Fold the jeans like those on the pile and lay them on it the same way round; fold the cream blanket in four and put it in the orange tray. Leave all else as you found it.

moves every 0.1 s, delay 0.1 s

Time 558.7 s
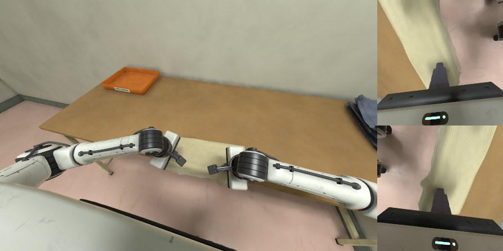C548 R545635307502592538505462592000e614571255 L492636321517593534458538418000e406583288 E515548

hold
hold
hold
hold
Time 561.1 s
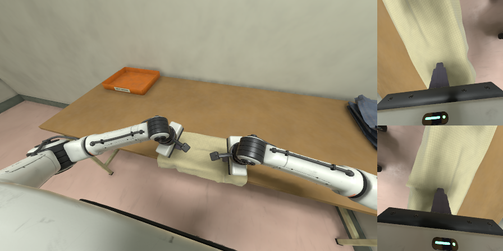C548 R547635317502593537505462593000e613569257 L495636333517593533457537418000e411582292 E515548

hold
hold
hold
hold
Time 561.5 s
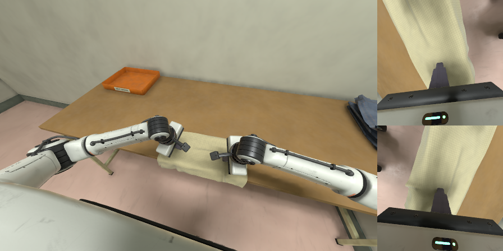C548 R548635317502593538505462593000e613569257 L495636333517593533458537418000e411582292 E515548

hold
hold
hold
hold
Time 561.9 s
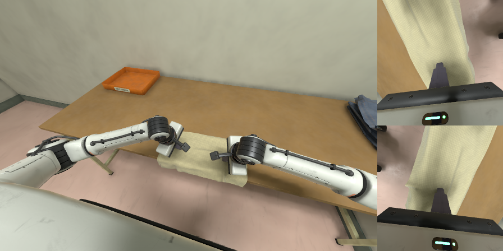C548 R548635317502593538505462592000e613569257 L495636333517593533458537418000e411582292 E515548

hold
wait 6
R500498501 L500498502
R501494502 L501494503
R502490505 L501490505
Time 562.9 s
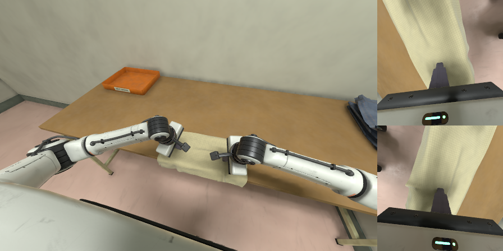C548 R548635317502593538505462593000e613569257 L494635333517593533458537417000e411582293 E515548

R504489508 L500488507
R509490515 L498489512
R515492522 L496492516
R517495524 L496495519
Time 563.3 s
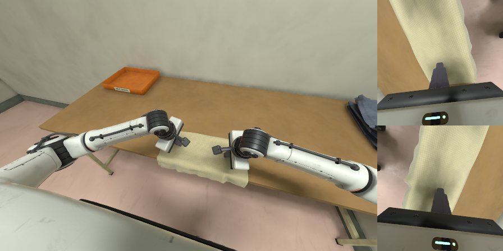C548 R550631321502593538505462592000e613567258 L494631336517593533457537418000e411580294 E515548

R516498525 L496498519
R517502525 L495502518
R516504524 L495505518
R514506521 L497506515
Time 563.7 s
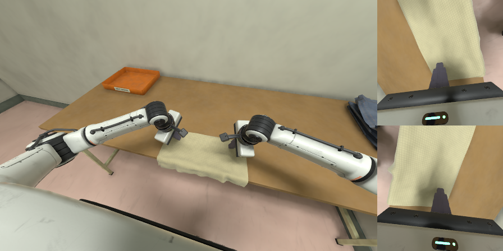C548 R557630332502593537505463593000e614565259 L492630344517593533457537418000e411578295 E515548

R510507516 L498507511
R505508509 L500508508
R502508504 L500508505
R500506502 L501506502
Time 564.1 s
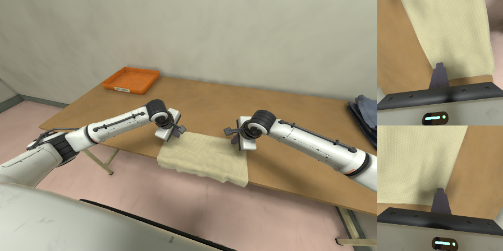C548 R562633339502593537505463593000e613565260 L492634350517593533457537418000e412579296 E515548

R500505501 L500505501
R500504500 L500504500
R500503500 L500503500
R500502503 L501502502
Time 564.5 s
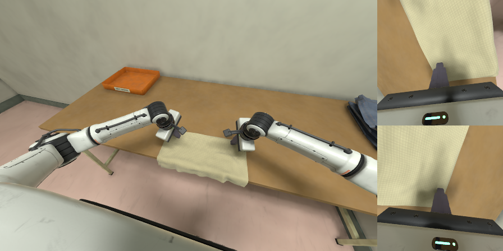C548 R562635339502593538505462593000e612566260 L492635350517593533458537418000e412579295 E515548

R501502505 L501501504
R503501509 L502501508
R504501512 L503501512
R504501514 L504501514
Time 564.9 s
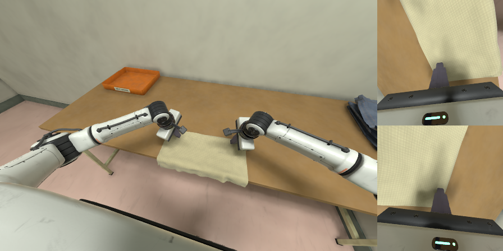C548 R563635342502593538505462593000e611566261 L492636353517593533458537418000e414579297 E515548

R504501515e494497507 L504501515
R505501516e494495508 L504501516
R505501516 L504501516
R504501515 L504501515
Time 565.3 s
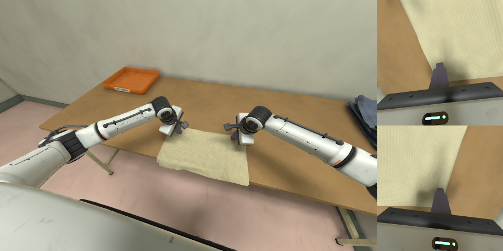C548 R564635349502593537505462593000e608564265 L494636359517593533458537418000e418578299 E515548

R504501514 L504501513
R503501512 L503501511
R502501510 L502501509
hold
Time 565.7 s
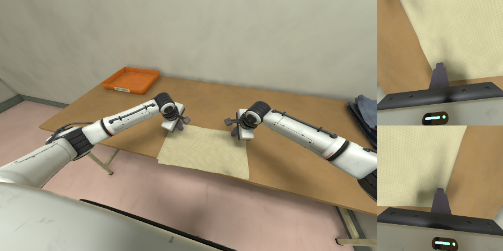C548 R566635354502593537505463593000e605564267 L495636364517593533457537418000e421578301 E515548

L501501502
hold
hold
R500497500 L500496500
R500492500 L500492500
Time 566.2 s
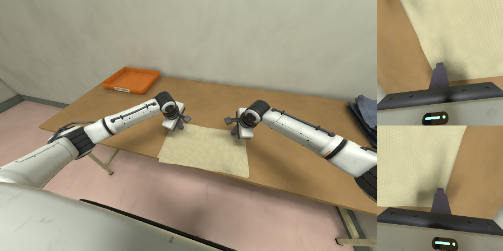C548 R566635355502593538505462593000e605564267 L496635365517593533457537418000e422578301 E515548

R500489501500503501500 L500489501500502500500
R499490500500506502510 L500489500500505501510
R497492497500510504508 L502492499499508503508
R495494494500513505511 L504494498498510504511
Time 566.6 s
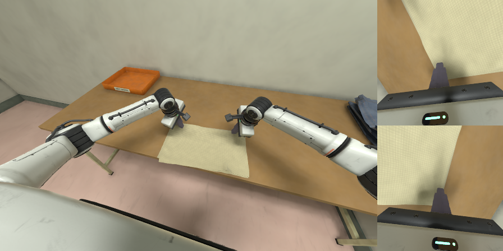C548 R566631355503593537511463592000e606562267 L496631365518593532453537420000e422575303 E515548

R493496491500514505500 L506494499499511503500
R491497489501514505506 L507496499499511503506
R488497487501514505500 L509496498499511503500
R487497485500515505514 L510496498499511504514
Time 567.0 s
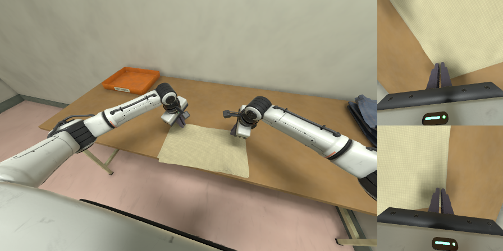C548 R562629350503592538533463587013e607564265 L498629364518595527439532428015e425573305 E515548

R485498483500515505500 L510497498499512504500
R484498483500514505504 L511498498498512503504
R484498483500514505500 L512497498498511503500
R483499482500514505505 L512497498499511503505
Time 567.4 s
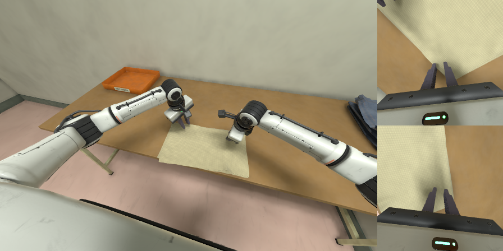C548 R556628343504593538554466577024e606567265 L503628363517596522425527439024e430571308 E515548

R483500482500514505500 L512498498499511503500
R483500483500514505504e495505501 L512500497499511504504
R484499485500514505500 L512500498499511504500
R485499486500514505504 L511499499499511503504
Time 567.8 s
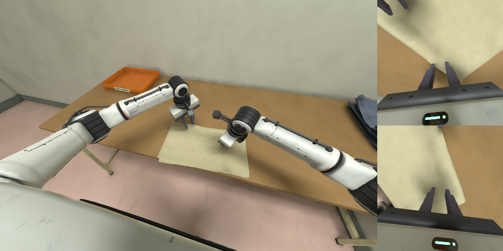C548 R548628336505593537572471563033e604570265 L508627362515597518415522453033e437569310 E515548

R485500486500514505500 L511500498499511503500
R484501486500514505504 L513500498499511503504
R483501487500514505500 L514501498499511504500
R483501487500514505504 L514501498499511504504
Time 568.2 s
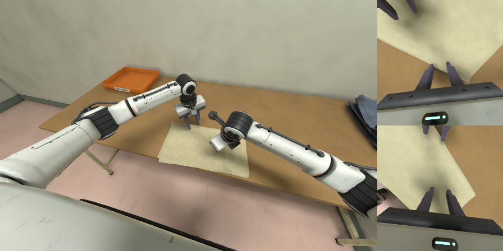C548 R541627330506593536586477546041e599575265 L514627362513598513407517467041e444566311 E515548

R482500486500514505500 L515501498499511503500
R481501486500514505504 L515501498499512503504
R481501487501514505500 L516501499499512503500
R482501487501514505504 L515502499499511503504
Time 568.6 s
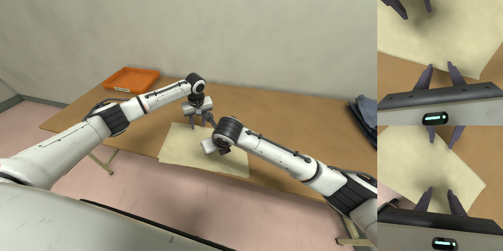C548 R534628324506593535594483528049e595578265 L519627361510599510402512482049e450565312 E515548

R483501488500514505500 L514502498499511503500
R483502489500514505503 L513502498499511503503
R485502490500514505500 L512503499499511504500
R488502491500514505504 L511503499499511504505
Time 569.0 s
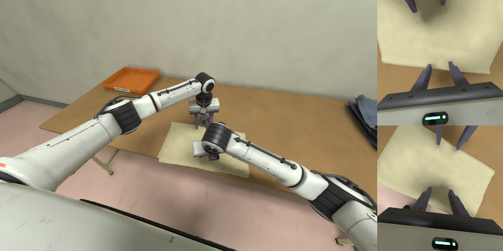C548 R526628319507594535599491504056e587584264 L526629360506600506400506501056e463561311 E515548

R491502493500514505500 L508503498499511503500
R492503495500513505500 L506504498499510503500
R494505497501509503500 L504506500500507502500
R496508498501505502500 L503508500500504501500
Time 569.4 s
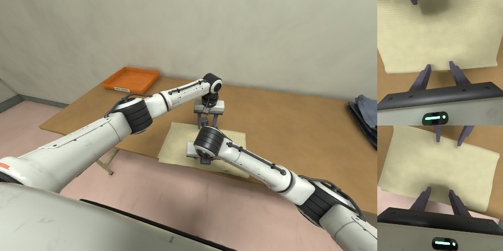C548 R522629316507594533599498484060e582588263 L530630359502600503401501517061e470559310 E515548

R498508499500503501500e500502498 L501509500500502501500
R499507499500502501500e501500499 L501507500500502500500
L501503500500501500500
L500501500
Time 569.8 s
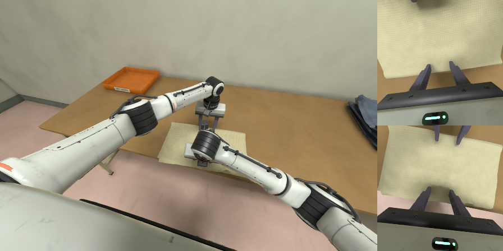C548 R521633315507594534598500480060e582589262 L530634359501600503402500520061e472560309 E515548

hold
hold
R500503500 L500503500
R500506500 L500506500
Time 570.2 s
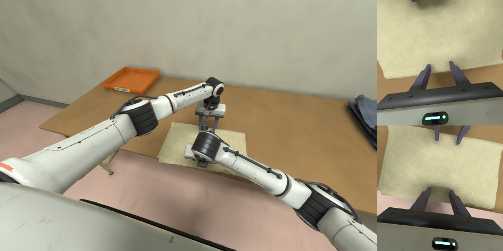C548 R521633315507594534598500480060e582589262 L530634359501600503402500520061e472560309 E515548

R500506500 L500506500
R500505500 L500505500
R500504500 L500504500
R500503500 L500503500
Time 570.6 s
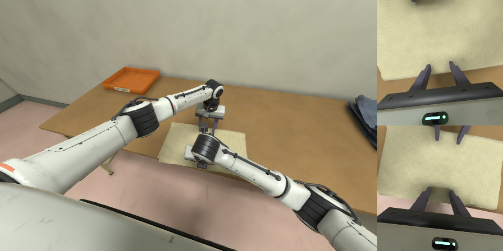C548 R521635315507594534598500480060e582590261 L530636359501600503402500520061e473561308 E515548

L500502500500500500497
L500501500500500500509
hold
hold
hold
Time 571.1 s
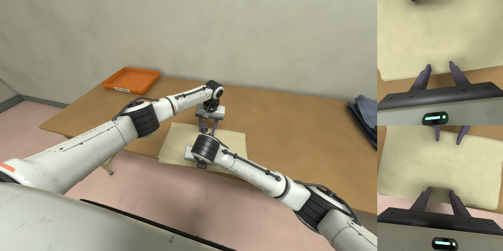C548 R521635315507594534598500480060e582590261 L530636359501600504402500520058e473561308 E515548

hold
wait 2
R500503500499500500494 L500502500500500500494
R500503500499500500490 L500502500500500500490
R500503500500500500490 L500503500500500500490
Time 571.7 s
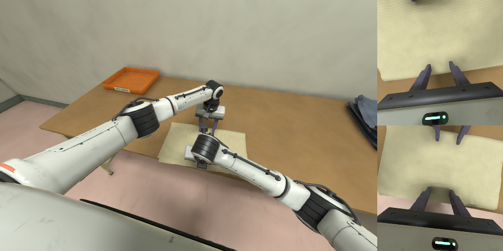C548 R521635315507594534598500480060e582590261 L530637359501600504402500520060e473561308 E515548

R500503500500500500490 L500503500500500500490
R501503500500500500490 L500503500500500500490
L500503500500500500492
hold
